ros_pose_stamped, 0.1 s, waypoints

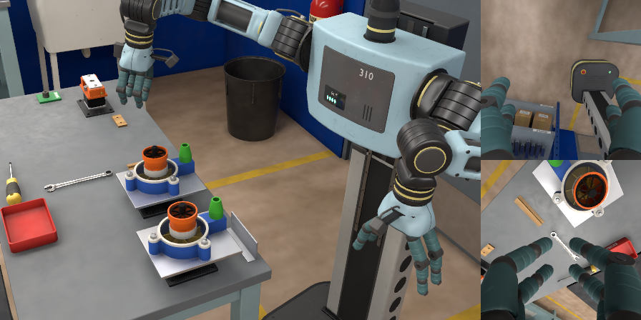R 465 -349 1102, 9 -12 -99, 76 65 -1, 18, tips 19 -17 131, 19 17 131, -19 18 131, -19 -17 131. L 372 333 1046, 0 0 -100, 0 -100 0, 112, tips 19 66 131, 19 -66 131, -19 -66 131, -19 66 131. Base. Camera 1029 686 1682, -55 -64 -54, -77 64 3
right_pose: {position: {x: 0.4651, y: -0.3490, z: 1.1023}, orientation: {x: 0.417, y: 0.906, z: -0.034, w: 0.067}}
right_gripper: {position: 0.0182}
right_thumb: {thumb_x: 0.0189, thumb_y: -0.0170, thumb_z: 0.1314}
right_index: {index_x: 0.0186, index_y: 0.0174, index_z: 0.1309}
right_middle: {middle_x: -0.0186, middle_y: 0.0176, middle_z: 0.1311}
right_ring: {ring_x: -0.0186, ring_y: -0.0175, ring_z: 0.1309}
left_pose: {position: {x: 0.3717, y: 0.3328, z: 1.0458}, orientation: {x: 1.000, y: 0.001, z: -0.001, w: 0.001}}
left_gripper: {position: 0.1117}
left_thumb: {thumb_x: 0.0186, thumb_y: 0.0661, thumb_z: 0.1310}
left_index: {index_x: 0.0186, index_y: -0.0661, index_z: 0.1310}
left_middle: {middle_x: -0.0186, middle_y: -0.0661, middle_z: 0.1310}
left_ring: {ring_x: -0.0186, ring_y: 0.0661, ring_z: 0.1310}
base: {forward: 0.0000, left: 0.0000, turn_left: 0.000}

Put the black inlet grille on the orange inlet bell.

right_pose: {position: {x: 0.4596, y: -0.3729, z: 1.1155}, orientation: {x: 0.417, y: 0.905, z: -0.043, w: 0.070}}
right_gripper: {position: 0.0191}
right_thumb: {thumb_x: 0.0189, thumb_y: -0.0180, thumb_z: 0.1314}
right_index: {index_x: 0.0186, index_y: 0.0175, index_z: 0.1308}
right_middle: {middle_x: -0.0186, middle_y: 0.0177, middle_z: 0.1311}
right_ring: {ring_x: -0.0186, ring_y: -0.0176, ring_z: 0.1308}
left_pose: {position: {x: 0.3719, y: 0.3329, z: 1.0457}, orientation: {x: 1.000, y: 0.001, z: -0.001, w: 0.000}}
base: {forward: 0.0005, left: -0.0002, turn_left: 0.000}
